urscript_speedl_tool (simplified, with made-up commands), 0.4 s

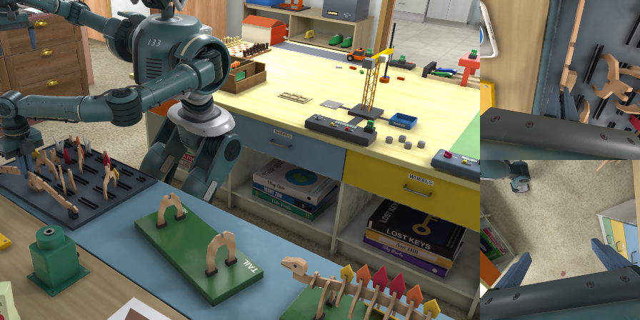R -802 466 1639, 1 100 1, -73 1 -68, 110. L -589 671 1105, 0 100 0, 58 0 81, 5. Base. Camera 745, 1 49 87, 100 -3 0

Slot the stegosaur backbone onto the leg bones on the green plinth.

right: speedl(in_tool([0.000, 0.000, 0.000, 0.00, 0.00, 0.00]), a=5)
right: rq_move(0)
left: speedl(in_tool([-0.105, 0.020, -0.111, -0.01, 0.01, 0.06]), a=5)
left: rq_move(255)
set_base([0.000, 0.000, 0.000])
